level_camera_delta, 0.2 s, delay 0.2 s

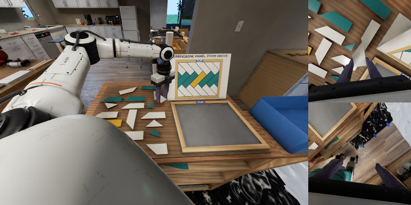R 319 186 -83, 0 100 0, 70 0 -72, 128. L 45 397 476, -1 100 0, 75 1 66, 47. Base. Head 46 42. Camera 493, 0 67 74, 100 0 0

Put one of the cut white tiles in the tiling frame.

R500500500500500500500 L598520461500491499490 B500500500
